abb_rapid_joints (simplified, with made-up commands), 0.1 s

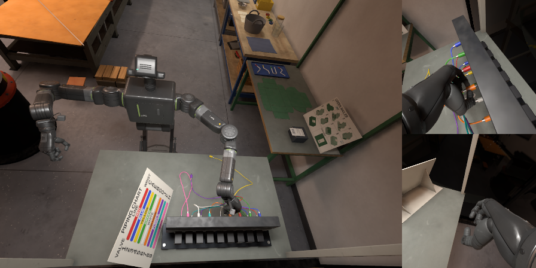R joints 112 95 -85 122 93 -72 45, 374 -371 1163, 7 35 -93, 98 -17 0, 15, tips 17 26 106, 17 68 108, 7 43 74, -10 40 66, -22 39 60. L joints 96 48 -104 61 68 -76 117, 613 481 996, 31 -18 -94, 4 -98 20, 2, tips 18 -34 106, 18 -57 107, 7 -45 62, -10 -43 55, -22 -42 50. Torso joints 338. Base. Camera 819 154 2057, -56 14 -81, 3 99 15
T_ROB_R: MoveAbsJ [111.6,95.3,-84.6,121.5,93.4,-72.0,45.4], v10, fine, tool0;
T_ROB_R: g_MoveTo 14.5;
T_ROB_R: Set_thumb [17.0,26.1,106.2];
T_ROB_R: Set_index [17.3,68.0,108.0];
T_ROB_R: Set_middle [6.7,43.2,73.8];
T_ROB_R: Set_ring [-10.0,40.5,66.5];
T_ROB_R: Set_little [-21.6,38.7,59.8];
T_ROB_L: MoveAbsJ [95.7,48.5,-104.3,61.3,68.4,-76.2,117.5], v10, fine, tool0;
T_ROB_L: g_MoveTo 1.9;
T_ROB_L: Set_thumb [17.9,-34.1,105.8];
T_ROB_L: Set_index [18.5,-57.3,107.4];
T_ROB_L: Set_middle [6.7,-44.8,62.2];
T_ROB_L: Set_ring [-9.8,-43.3,55.2];
T_ROB_L: Set_little [-22.0,-42.3,50.2];
Set_torso [337.7];
Set_base [0.0,0.0,0.0];

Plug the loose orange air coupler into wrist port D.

T_ROB_R: MoveAbsJ [111.6,95.2,-84.6,121.5,93.4,-72.0,45.4], v10, fine, tool0;
T_ROB_R: g_MoveTo 14.8;
T_ROB_R: Set_thumb [17.0,26.0,106.2];
T_ROB_R: Set_index [17.4,68.6,107.7];
T_ROB_R: Set_middle [6.7,43.6,73.1];
T_ROB_R: Set_ring [-10.1,40.6,65.9];
T_ROB_R: Set_little [-21.4,38.6,59.7];
T_ROB_L: MoveAbsJ [95.3,46.9,-104.2,59.1,68.6,-77.0,118.6], v100, fine, tool0;
T_ROB_L: g_MoveTo 0.0;
T_ROB_L: Set_thumb [18.1,-38.6,103.3];
T_ROB_L: Set_index [19.4,-50.3,103.7];
T_ROB_L: Set_middle [6.7,-44.9,62.1];
T_ROB_L: Set_ring [-9.9,-43.3,54.9];
T_ROB_L: Set_little [-21.7,-42.4,50.2];
